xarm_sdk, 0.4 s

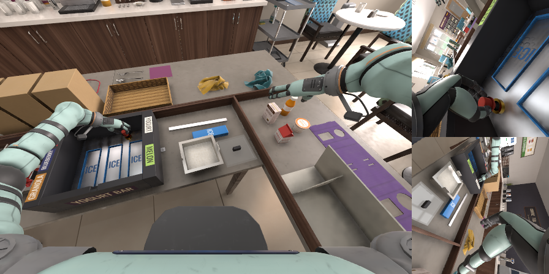R 471 -260 314, 56 -12 -82, 21 98 0, 81, tips 13 -10 103, 18 89 104, 3 90 105. L 524 409 55, 17 3 -99, -26 97 -1, 17, tips 13 -25 104, 20 -53 105, 5 -54 105. Base. Head 0 50. Camera 122 0 607, 56 0 -83, 0 -100 0
right.set_servo_cartesian([470.7, -260.1, 314.0, 179.9, 35.0, 167.9])
right.set_gripper_position(850)
right.move_thumb(12.7, -10.4, 103.3)
right.move_index(17.8, 89.1, 104.2)
right.move_middle(3.4, 89.7, 105.3)
left.set_servo_cartesian([523.9, 409.4, 54.6, -179.2, 9.7, -164.9])
left.set_gripper_position(175)
left.move_thumb(12.8, -24.6, 103.8)
left.move_index(20.2, -53.3, 105.0)
left.move_middle(5.3, -54.2, 105.0)
base.move(0.0, 0.0, 0.0)
head.move(0.0, 50.1)

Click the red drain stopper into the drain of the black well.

right.set_servo_cartesian([470.8, -260.1, 314.0, 179.8, 35.0, 167.9])
right.move_thumb(12.6, -10.3, 103.3)
right.move_index(17.8, 89.0, 104.3)
right.move_middle(3.4, 89.6, 105.3)
left.set_servo_cartesian([524.7, 410.7, 50.3, -178.8, 9.2, -164.8])
left.set_gripper_position(20)
left.move_thumb(12.8, -28.2, 103.0)
left.move_index(20.0, -52.0, 104.7)
left.move_middle(5.2, -51.7, 104.2)
head.move(-0.1, 50.0)
